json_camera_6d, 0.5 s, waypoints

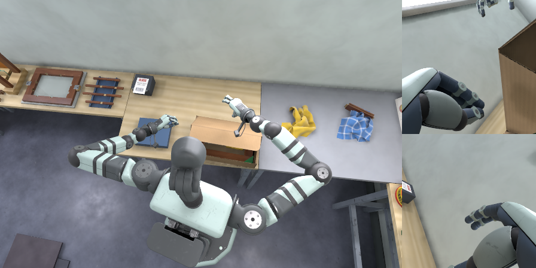R 132 -121 1160, -23 -3 97, -50 -85 -14, 70, tips 13 -2 105, 20 80 105, 6 81 105, -8 33 56. L -130 -57 1303, 68 4 73, -48 77 41, 0, tips 12 -35 104, 20 -42 105, 5 -42 105, -8 -34 52. Base. Camera 1397, -4 -38 -92
{"right": {"position": [0.132, -0.121, 1.160], "rotation": [-0.833, 0.520, -0.187, -0.501, -0.854, -0.143], "gripper": 0.070, "thumb": [0.013, -0.002, 0.105], "index": [0.020, 0.080, 0.105], "middle": [0.006, 0.081, 0.105], "ring": [-0.008, 0.033, 0.056]}, "left": {"position": [-0.130, -0.057, 1.303], "rotation": [0.544, 0.636, -0.547, -0.485, 0.770, 0.414], "gripper": 0.000, "thumb": [0.012, -0.035, 0.104], "index": [0.020, -0.042, 0.105], "middle": [0.005, -0.042, 0.105], "ring": [-0.008, -0.034, 0.052]}, "base": [0.000, 0.000, 0.000]}

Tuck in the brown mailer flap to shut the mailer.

{"right": {"position": [0.129, -0.122, 1.161], "rotation": [-0.833, 0.521, -0.186, -0.502, -0.854, -0.141], "gripper": 0.070, "thumb": [0.013, -0.002, 0.105], "index": [0.020, 0.080, 0.105], "middle": [0.006, 0.081, 0.105], "ring": [-0.008, 0.033, 0.055]}, "left": {"position": [-0.132, -0.058, 1.305], "rotation": [0.544, 0.635, -0.548, -0.484, 0.771, 0.414], "gripper": 0.000, "thumb": [0.013, -0.039, 0.103], "index": [0.020, -0.040, 0.105], "middle": [0.005, -0.040, 0.104], "ring": [-0.008, -0.034, 0.051]}, "base": [-0.066, 0.119, -0.179]}
